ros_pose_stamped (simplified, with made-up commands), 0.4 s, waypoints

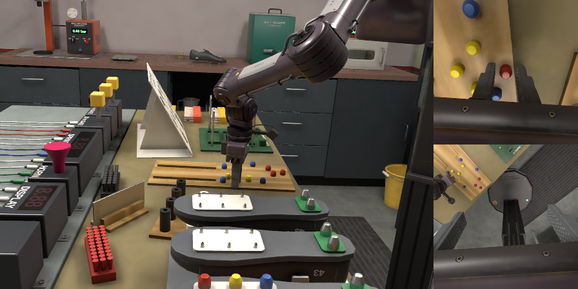R 376 23 589, 0 0 -100, 0 -100 0, 110. L 330 342 20, 0 0 -100, -40 92 0, 27. Base. Camera -238 1269 487, 54 -78 -32, -81 -58 5
right_pose: {position: {x: 0.3764, y: 0.0231, z: 0.5893}, orientation: {x: 1.000, y: 0.000, z: 0.001, w: 0.000}}
right_gripper: {position: 0.1100}
left_pose: {position: {x: 0.3304, y: 0.3424, z: 0.0204}, orientation: {x: -0.204, y: 0.979, z: 0.002, w: 0.000}}
left_gripper: {position: 0.0271}
base: {forward: 0.0000, left: 0.0000, turn_left: 0.000}

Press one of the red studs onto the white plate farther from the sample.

right_pose: {position: {x: 0.3765, y: 0.0227, z: 0.5891}, orientation: {x: 1.000, y: 0.000, z: 0.000, w: 0.000}}
left_pose: {position: {x: 0.3305, y: 0.3422, z: 0.0206}, orientation: {x: -0.204, y: 0.979, z: 0.000, w: -0.002}}
left_gripper: {position: 0.0001}
base: {forward: 0.0004, left: 0.0001, turn_left: -0.001}
